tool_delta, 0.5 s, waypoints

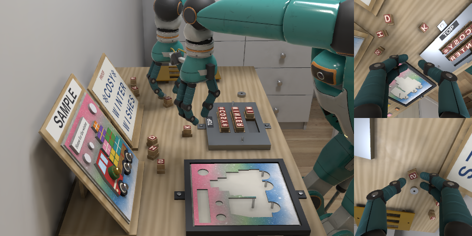R -30 507 1073, -2 100 -1, -95 -2 -31, 29, tips 0 -23 146, 12 23 147, -12 22 146. L 45 454 830, 0 100 1, 78 0 62, 20, tips 0 19 145, 12 -18 147, -12 -18 147. Base. Camera 1408, 0 49 87, 100 1 0

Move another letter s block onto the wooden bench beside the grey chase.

R500499523500500500499t500500500i500500500m500499500 L500500500500500500501t500500500i500500500m500501500 B500500500
